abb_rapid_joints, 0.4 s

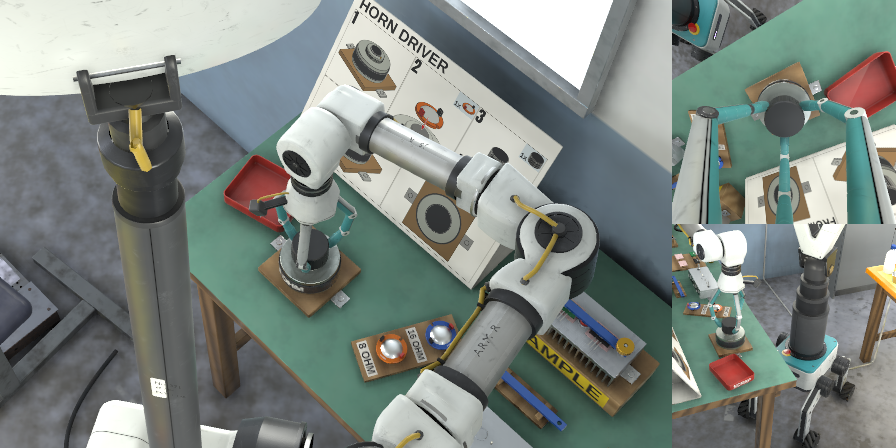R joints 103 32 -100 97 -87 83 -116, 530 -48 80, 1 0 -100, 100 0 1, 52, tips 0 -32 198, 28 17 199, -27 17 199. Torso joints 247. Camera -304 -195 1630, 50 6 -87, 19 -98 3
MoveAbsJ [102.7,31.6,-99.7,96.7,-87.2,82.7,-115.5], vmax, fine, tool0;
g_MoveTo 51.6;
Set_thumb [0.0,-31.8,198.5];
Set_index [27.9,16.7,199.0];
Set_middle [-27.3,17.2,199.1];
Set_torso [246.5];

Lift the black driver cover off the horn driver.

MoveAbsJ [104.2,31.0,-98.6,96.3,-85.5,84.4,-110.5], vmax, fine, tool0;
g_MoveTo 36.2;
Set_thumb [0.0,-7.1,191.6];
Set_index [-2.2,-2.0,188.4];
Set_middle [2.7,-3.7,188.1];
